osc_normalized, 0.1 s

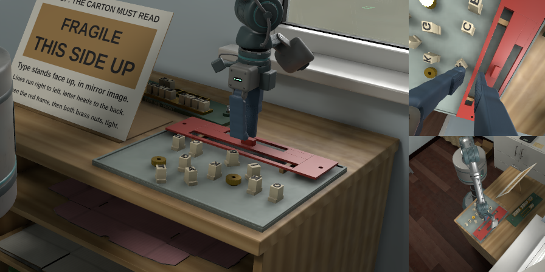R 609 -173 71, 0 1 -100, 93 38 1, 25. Base. Camera -241 -1151 576, 56 74 -37, 81 -58 6

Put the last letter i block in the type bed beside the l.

[-0.052, -0.126, -0.012, 0.001, -0.001, -0.228, 0.44, 0.000, 0.000, 0.000]
